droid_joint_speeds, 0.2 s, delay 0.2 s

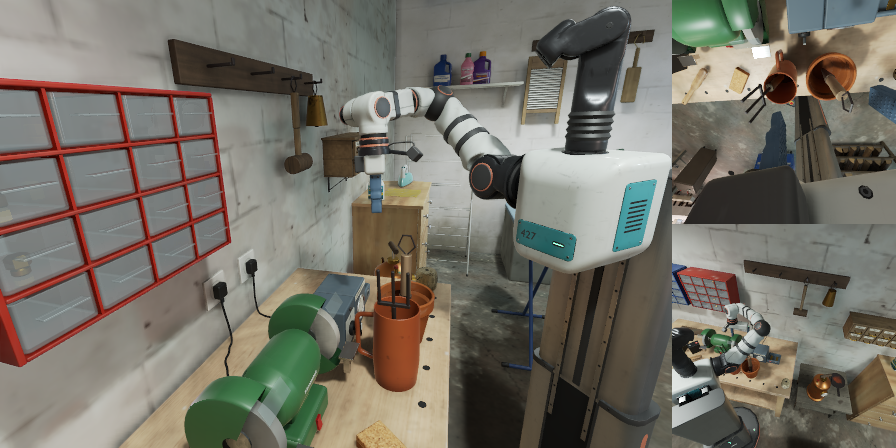R joints 5 128 109 -46 80 -136, 331 -251 413, 1 11 -99, -49 -87 -10, 96. Torso joints 930. Camera 688 414 612, -35 -89 -30, -93 37 -4

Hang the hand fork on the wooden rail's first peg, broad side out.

[0.04, -0.15, 0.08, 0.01, -0.03, 0.72, 0.00, 0.000]
